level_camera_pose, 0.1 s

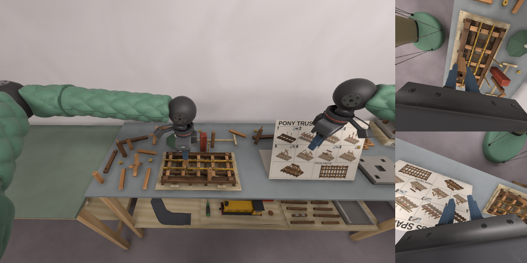R 436 433 386, 0 100 0, -85 0 -52, 30. L -48 486 385, 0 100 0, 2 0 100, 17. Base. Head 1 43. Camera 1596, 0 69 73, 100 0 0
R609608347500600500415500448030 L488621346500600500502500600017 B500500500 E500500

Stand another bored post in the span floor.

L488624346500600500502500600000 E499500
